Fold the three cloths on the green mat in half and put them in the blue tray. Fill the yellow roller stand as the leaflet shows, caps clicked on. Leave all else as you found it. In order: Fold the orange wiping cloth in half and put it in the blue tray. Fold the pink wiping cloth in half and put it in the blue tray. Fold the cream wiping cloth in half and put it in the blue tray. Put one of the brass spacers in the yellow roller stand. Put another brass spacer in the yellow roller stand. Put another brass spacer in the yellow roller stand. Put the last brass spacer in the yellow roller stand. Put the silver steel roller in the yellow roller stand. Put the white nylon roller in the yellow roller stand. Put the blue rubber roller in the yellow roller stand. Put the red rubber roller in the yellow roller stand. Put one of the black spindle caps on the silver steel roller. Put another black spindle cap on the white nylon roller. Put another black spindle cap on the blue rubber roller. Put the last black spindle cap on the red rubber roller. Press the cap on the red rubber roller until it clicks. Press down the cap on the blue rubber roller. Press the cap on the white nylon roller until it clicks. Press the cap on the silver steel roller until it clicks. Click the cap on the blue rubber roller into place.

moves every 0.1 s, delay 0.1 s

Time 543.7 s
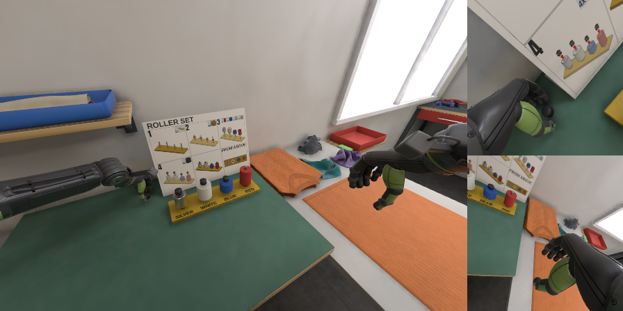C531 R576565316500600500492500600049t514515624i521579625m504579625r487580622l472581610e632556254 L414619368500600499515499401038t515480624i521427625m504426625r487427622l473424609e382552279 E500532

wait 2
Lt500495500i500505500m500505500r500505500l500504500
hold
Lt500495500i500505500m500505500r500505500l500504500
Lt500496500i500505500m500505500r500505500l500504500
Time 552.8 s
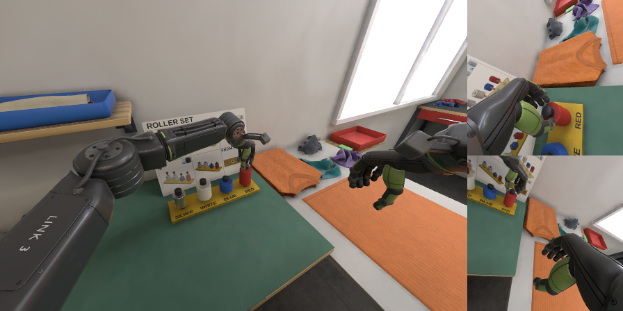C531 R576565316500600500492500600049t514515624i521579625m504579625r487580622l472581610e631556254 L514591382500600499453499412033t515478624i521429625m504429625r487428622l472427610e445544310 E500532

L499489499501501499500
L498491499503501497500
L497493499506500495500e484493498
L496494499509499493500
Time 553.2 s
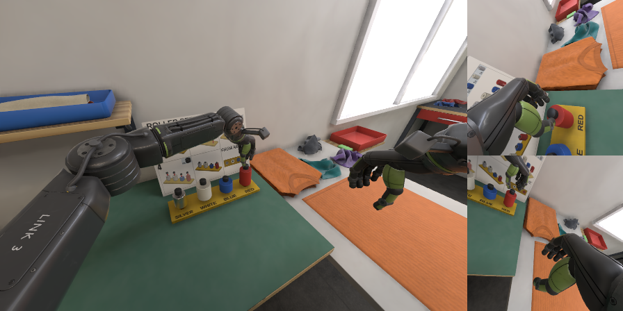C531 R576565316500600500492500600049t514515624i521579625m504579625r487580622l472581610e631556253 L513587382504600504453506412033t515478624i521429625m504429625r487428622l472427610e441541310 E500532

L495495498511500491500
L495497498512501489500
L496498498511500490500
L497500498508500493500
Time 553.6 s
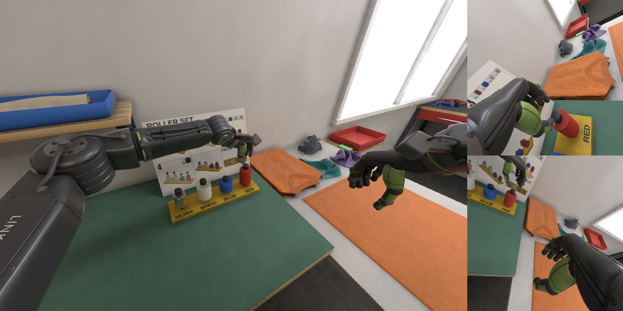C531 R576565316500600500492500600049t514515624i521579625m504579625r487580622l472581610e631556253 L512585383518596521456527415033t515478624i521429625m504429625r487428622l472427610e430542308 E500532

L498501498504500496500
hold
hold
hold
Lt505498501i500496500m500499500
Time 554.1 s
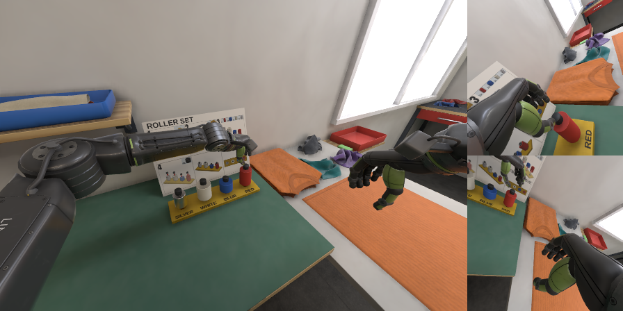C531 R576565316500600500493500600049t514515624i521579625m504579625r487580622l472581610e631556254 L512585383522594525457532416033t515478624i521429625m504429625r487428622l472427610e428543308 E500532

Lt528485498i501477500m500488503r500495501l500499500
Lt547465486i503455492m500465503r499475501l497490499
Lt546448469i505439475m500438490r498456496l493474494
Lt520441457i504455475m500441480r496445483l490464486
